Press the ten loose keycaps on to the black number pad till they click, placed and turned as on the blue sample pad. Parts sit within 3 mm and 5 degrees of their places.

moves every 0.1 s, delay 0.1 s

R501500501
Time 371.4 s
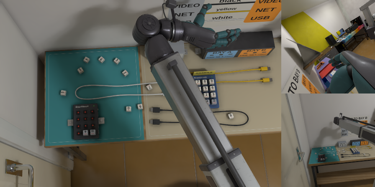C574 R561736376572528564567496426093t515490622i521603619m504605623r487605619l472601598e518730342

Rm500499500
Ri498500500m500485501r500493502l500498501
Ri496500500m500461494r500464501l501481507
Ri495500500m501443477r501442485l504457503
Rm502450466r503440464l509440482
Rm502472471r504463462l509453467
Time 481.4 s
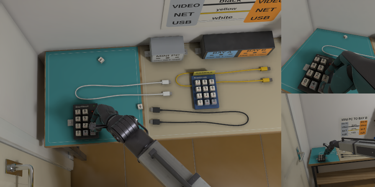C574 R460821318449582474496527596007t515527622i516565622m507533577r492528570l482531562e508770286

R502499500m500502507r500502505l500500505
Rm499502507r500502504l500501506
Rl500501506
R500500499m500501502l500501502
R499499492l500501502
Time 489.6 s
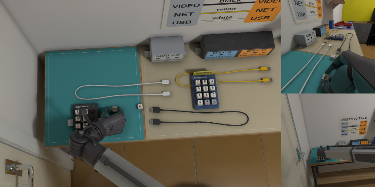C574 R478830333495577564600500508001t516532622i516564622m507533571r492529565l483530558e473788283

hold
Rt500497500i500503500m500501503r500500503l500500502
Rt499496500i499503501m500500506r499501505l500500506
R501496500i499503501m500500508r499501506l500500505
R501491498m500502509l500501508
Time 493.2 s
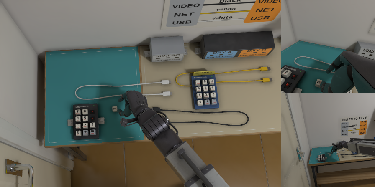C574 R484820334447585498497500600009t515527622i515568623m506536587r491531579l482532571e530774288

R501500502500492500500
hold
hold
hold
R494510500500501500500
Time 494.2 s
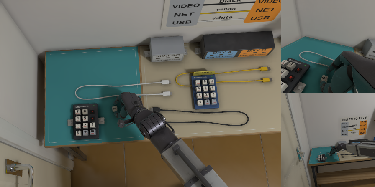C574 R479829334447585497493500600009t515527622i515568623m506536587r491531579l482532571e525781290

R499504501
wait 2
Rt499502500i500496499
Rt500504500i501494499
Ri500497499
Rt500504500i501497500
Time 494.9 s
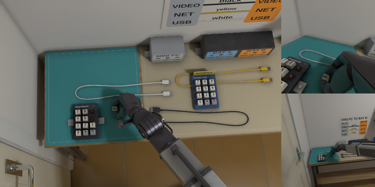C574 R479830334447585497494500600004t515530622i516562622m506536587r491531579l482532571e525782290

Rt499504500i500496500
Rt499502500
Rt500505498i500503500r500500499l501500499
Rt500509497i500499500m500499496r500499496l501500497
Rt501512496i501494499m500498496l502499496
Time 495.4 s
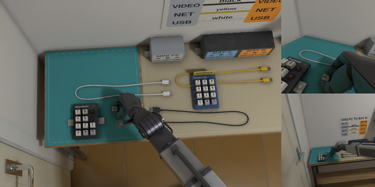C574 R479830334447585497494500600002t515533622i516563622m506536586r491531578l482532570e525782290

Rt500505498i500495499m500498496r500499496l502499496
Rt500505499m501498496r500499496l502499496
Rm501498496r500499496l501500497
Rm500499496r500499496l500500498
R501501500m500500497r500499496l500500498
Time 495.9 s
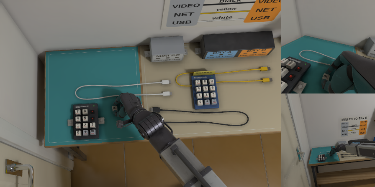C574 R479830334447585497494500600000t515534622i516563622m507533580r492529573l483531563e525782290

hold
Ri501495499m500500498r500500497
R500499501t501508498i501493498m500500498r500500497
R500493501t501509498i502491498m500500496r500500497l501500498
R500486501499501500500t501507498i501493499m500499496r500500496
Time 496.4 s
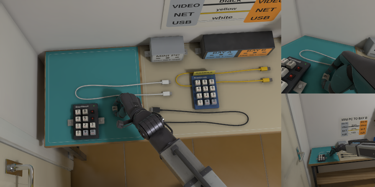C574 R479829334447585497494500600000t515534622i516563622m507533576r492529569l483531561e525781289

R499486499499506500500t500505498i500496499m500499498r500500497
R497490498498511500500m500500501r500501498l500501501
R495492497497515500500t500505499m500501503r500501500l500501502
R494492497497517500500i501495499
R493492497498518500500t501507498i501493499m500500501r500500499
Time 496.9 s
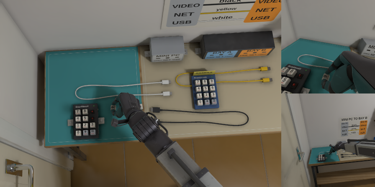C574 R477823333447585503512504599000t515534622i516563622m507533575r492530568l483531560e518775285

R492493497497519501500t501508497i501492498m500499498r500500497l501500500
R493494497497520501500t501509497i501491498m500499497r500500496l501500499
R493494497497520501500t502510497i502490498m500500496l501500498
R493495496497519501500t502512496i502489497r499500496
R492496496497518501500m500500498l501500499
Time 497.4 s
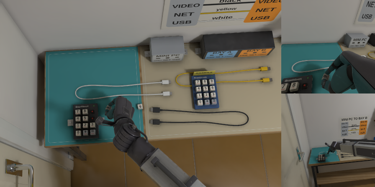C574 R472819331450584519550510586000t515535622i516562622m507533572r492529565l483531558e505771280

R492496497497518502500t501513496i501487497m500500498
R492497497497519502500r500500498
R493497497498519502500
R492497496498518502500t502513495i502489497
R492498496498518502500
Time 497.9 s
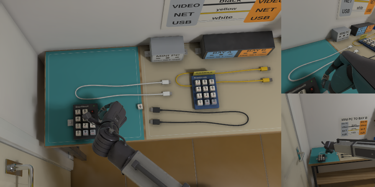C574 R469817329455583531574516565000t515534623i516561622m507533570r492529564l483531557e491769278

R492498497498519502500
R492498497498519503500
R492499496498518503500
R492499497498518503500
R492499497499519503500
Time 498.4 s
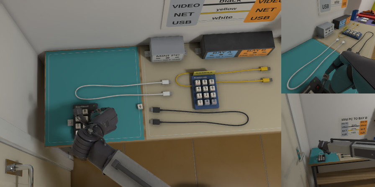C574 R464816327464582543591522534000t516535622i516563622m507533570r492529564l483531557e477767280

R492500497499518503500
R493500498499516502500t501510497i501489498
R495500499499512502500t501509497i501490498
R496500499499509502500t501506499i500494499m500500501r499500499l500500501
R499500500500505501500t501506498m500500503r499500501l500500503
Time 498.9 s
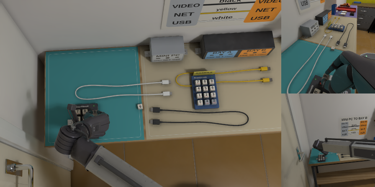C574 R461816326474582551596527506000t515535623i516562622m507533570r492529564l483531557e467766282

Rt501507498m500500505r499500502l501500504
Rr500500502l501500504
R500500501
hold
hold
R499504504500499500500m500500501r500501500l501500502
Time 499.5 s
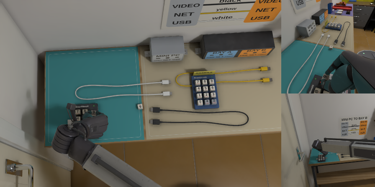C574 R460816326475581552596527504000t515534623i516562622m507533575r492529568l483531560e467767282

R497509508500498500500
R496511509500498500500
R497510508500498500500
R498509505
R500508503
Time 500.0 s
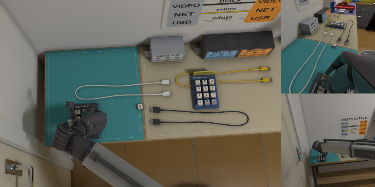C574 R458821329473581552596527507000t515534623i516562622m507533576r492530569l483531561e466771285

R500507501
R500507501
R500505501
R501503501t501506498i501496499
Rt500502500i500499500r500500499
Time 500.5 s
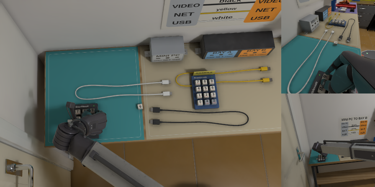C574 R458824330473581552596527507000t516534623i516562622m507533576r492530569l483531561e465774286

Rt499500500i500501500r500500499l500500499
Rt500499500r499500500l500500499
Ri500501500r499500500l500500501
Rt500498500i500502500r500500501l500500501
Rt499496500i499504501r501500500
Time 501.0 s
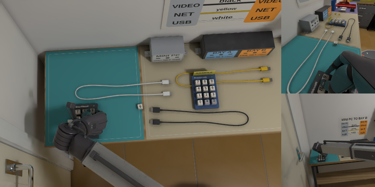C574 R458825330473581552596527507000t516533623i516563622m507533576r492530569l482531561e466774286

Rt499491500i499507501m500501503r500500502l500501502
Rt499489499m500502505r500501503l500501504
Rt499489499i500502500m500502505r499501504l500502504
Rt498489500m499502505l500500505
Rr499501503l500500505
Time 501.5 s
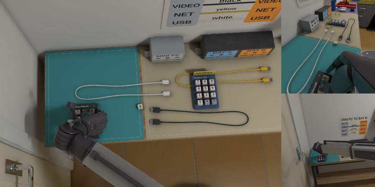C574 R459825330473581552596527507008t516528620i515569623m507535582r492531574l482532566e466774286

Rt497490502m500501503r500501503l500500504
Rm500501503
Rt497490503r500500501l500501502
R499499500m500500502r500500501
Rt496490503
R499499501t496489502m500500501
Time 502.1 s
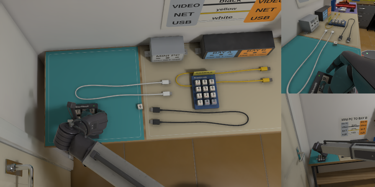C574 R459824330474581552596527506010t516528621i515569623m506536586r491532578l482532570e466774286

R499497501t496489502
R498494500
R498492499t500501500
R498493498t502507499
R498494497t502508499
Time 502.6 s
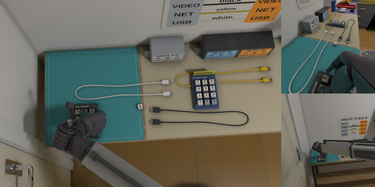C574 R457822329473581552596527507016t513521623i515569623m506536587r491532578l481532570e465771285

hold
R500499500
hold
hold
R492499503
R485500504
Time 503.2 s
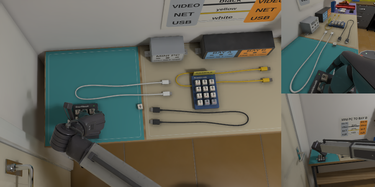C574 R455820329473581552596527507012t515526622i515569623m506536587r491532578l481532570e463771285

R489502503
R497505501
R500508501
R499511502
R498511503499499501500
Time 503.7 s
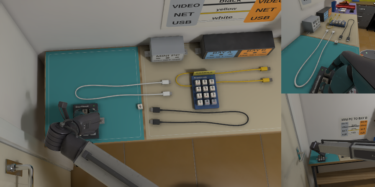C574 R453822329474581552596527506010t515526622i516566623m506536587r491532578l481532570e460772286

Ri498504501
hold
Ri498506500
R497507503i497507500
R497497503
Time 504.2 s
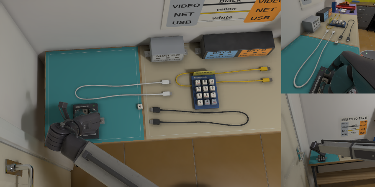C574 R453822329474582552596526507010t515526622i516566623m506536587r491532578l481532570e460772286

R500485502t500501500
R512480501500499499500i499502500
R525482501500498497500i500497500
R536489501501498495500
R544494501501497493500
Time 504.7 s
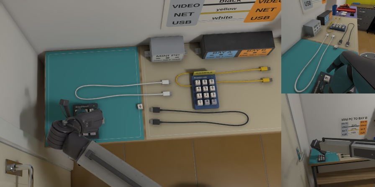C574 R459814330475583551597524509011t515527622i515570623m506536587r491532578l481532570e468766285

R547498501501497493500i500499500
R547501501501497493500
R546505502501497492500
R546507502501497492500
R543509501501497493500
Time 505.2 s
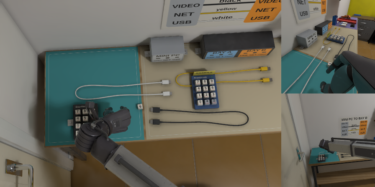C574 R486815330483584551598510516010t515527622i515569623m506536587r491532578l481532570e489769282

R538510500501498494500
R531510501501499495500
R522508501501499496500
R512504501
R504501501500500499500
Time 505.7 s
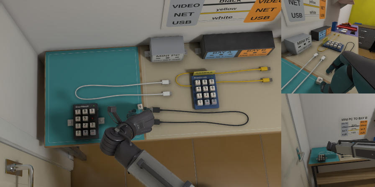C574 R503820329489585552598500520010t515527622i515569623m506536587r491532578l481532570e501774279

hold
hold
R499510508
R497520514
R497520513
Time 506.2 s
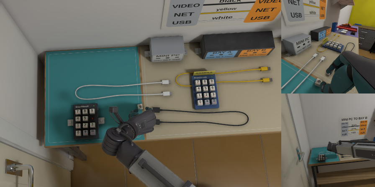C574 R503823332490585552598500520010t515527622i515569623m506536587r491532578l481532570e499778282

R498516510500501500500
R499511506
R500507504t500501500i500498500
R501504502
R501502501
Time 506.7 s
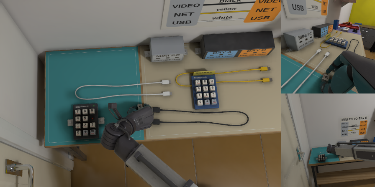C574 R502830335490585552598500519009t515528622i515568623m506536587r491532578l481532570e498783285

Rt500502500i500498500
Rt500505500i501495499
Ri501495499
Rt499506500i500498500
R501501501499500500500t499506500i500498500
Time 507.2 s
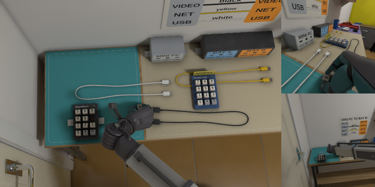C574 R501830335490585552598500519004t516530623i516562622m506536587r491532578l481532570e498783285

Rt499506499i500496499
Rt499506498i500501500
Rt500511496i501497499m500499498r500499498l501500499
Rt500514495i501491498m500498496r500499496l502499496
Ri501488497m500498496
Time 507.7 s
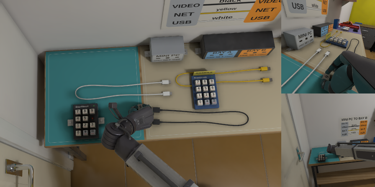C574 R502830335490585552598500519000t516535622i516563622m506535585r492531576l482532568e498783285

R500501501t500507498i501492498m500498496r500499496l502499496
Rt500508497i501491498m500498496r500499496l501499496
Rt500510497i501490498m500499496r500499496l501499496
Rt501511497i502489498m500499496r500499496l501499496
Ri502488497m500499496r500499496l501500496
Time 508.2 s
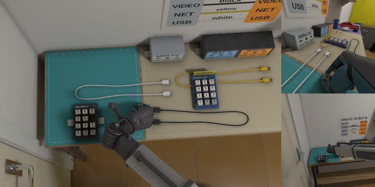C574 R502830335490585552598500519000t516535622i516562622m506533579r492530571l483530562e498783285

R500500501i501490498m500499496r500499496
R500493501m501499496r500499496
R500487501500499500500t500509497i501491498m501499496r500500496l500501498
R499487501500495500500t500505498i501495499m500500497r500500496
R497491500500490500500t500504498i500497499m500501499r500501498l500500502
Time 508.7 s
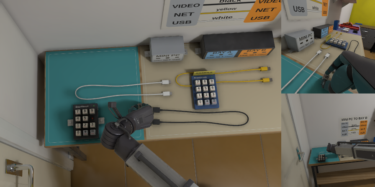C574 R501826335489585551598500522000t515534622i516562622m507532573r492529566l483531557e499779285

R495493500500485500500m500501502r500501500l500500504
R494493500501483499500t501506498m500501503r499500501
R494494499501482499500
R493495499500481500500t501507498i501495499
R493495500500482500500t501508498i501493499m500500499r500500498l501500500
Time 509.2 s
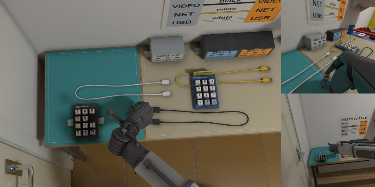C574 R497822334474585546585498552000t516534622i516562622m507533575r492529568l483531560e506776279

R493495500501482500500t501507498i501494499
R493496500501481500500t501507498i501493499m500500498r500500497
R493496500501481500500t501509497i501492498m500500497r500500497l501500499
R493496500501482500500t501510497i501491498r500500496
R493497500500482500500t501511496i501489497m500500497l501500499
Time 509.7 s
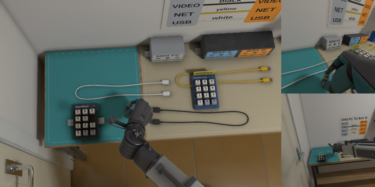C574 R492820334461585535562496578000t516534622i516562622m507533572r492529565l483531558e514774276

R493497501500481500500
R493497501501481500500t501513496i502488497
R493497500501482500500
R493497501500482500500
R492498501500481500500
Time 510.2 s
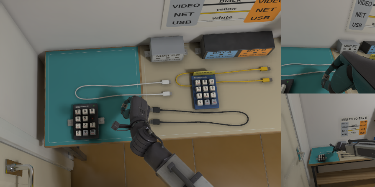C574 R487818333452585520531495595000t516535622i516562622m507533570r492529564l483531557e522773278

R492498500500481501500
R493498500500481501500
R493498501501481501500
R492498501501482501500
R491498501500482501500
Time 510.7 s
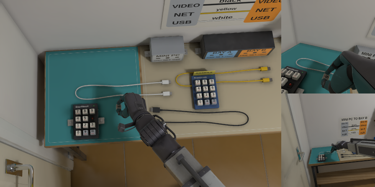C574 R482817332447585504496493600000t516535622i516562622m507533570r492529564l483531557e528773284

R491498501500481501500
R491498501500481501500
R491498500500481501500
R491498500500481501500
R491498500500481501500
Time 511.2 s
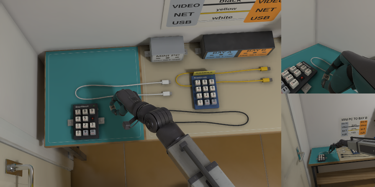C574 R477816332449585487462491592000t516535622i516562622m507533570r492529564l483531557e530773294

R490499500500481501500t502511497i502487497
R490499500500481501500
R491499500500480502500
R491499500500481502500t501514495i501490497
R490499500500481501500
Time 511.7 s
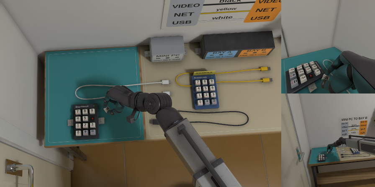C574 R472816331456585471432489572000t516533623i516560622m507533570r492529564l483531557e528773307

R490499500499481501500t501513495i501493498
R490500501499481501500
R490500501500481501500
R491499500500482501500t501513495i501490497
R491499499499482501500
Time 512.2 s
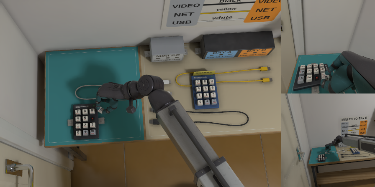C574 R466816330468585458411488544000t516534622i516561622m507533570r492529564l483531557e522774321

R490500500499481501500t501511497i501490498
R490501500500481501500t501509497i501491498
R490501500500482501500t501510497i501490498
R491500500499483501500t501512496i501489497
R492500500499485501500t501511497i501491498
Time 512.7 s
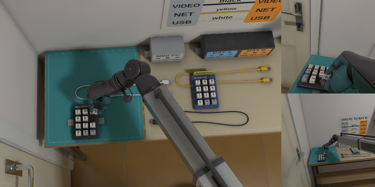C574 R461816329483584449401486510000t516534623i516561622m507533570r492529564l483531557e511775335

R494500499500488501500t501507498i501494499
R496500500500491501500t500506498i501495499m500500503r499500500l501500502
R498500500m500500504r499500501l501500504
R499500500499498500500m500500504r500500502
Rm500500503r500501502l501501504
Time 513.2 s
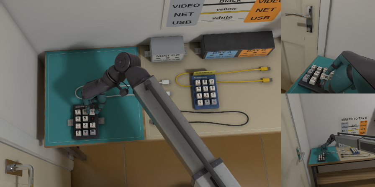C574 R459816329490584446401485496000t516534623i516562622m507533574r492529567l483530559e505776339

R501500501500500500500
hold
R501503497
R500508494500499500500
R500510493500498500500
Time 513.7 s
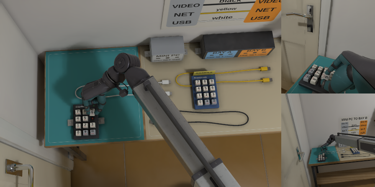C574 R459818327490584446401485495000t516534623i516562622m507533575r492530569l483531561e505778338

R500510494
R500509496500499500500
R501507499
R501506500
R501506501
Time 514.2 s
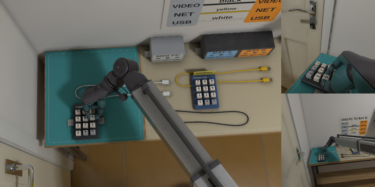C574 R458823325491584446401486493000t516534623i516562622m507533575r492530569l483531561e504782337

R501505501
R501503501t500505498i500497499m500500501r500500499
Rt500502500i500499500r500500499l500500501
R501500500t500499500i500501500m500500499r499500500l499500500
Rm500500499r499500500l501500500
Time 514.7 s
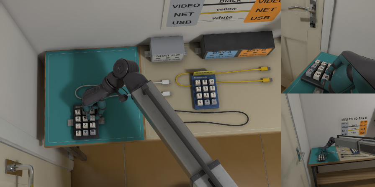C574 R458825325491584446401486493000t516533623i516563622m507533576r492530569l482531561e504783337

Rt500498500r501500500l501500500
Ri500501500r501500500l501500500
Rt500497500i500503500
Rt500493500i499507501m500501504r499500502l500500502
Ri499509500m499502507r499500505
Rt499496499i499510500m499502508r499500505l500500502
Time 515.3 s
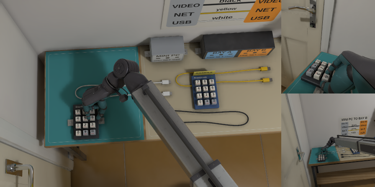C574 R459825325491584446401486494007t516526623i516564623m507534579r492530572l483531562e504783337

Rt499499499i499511500m499502507r500500504l500500502
Ri499511500r500501504l499501507
Ri499512500
Ri499512501m500501501l500501505
Ri499513501
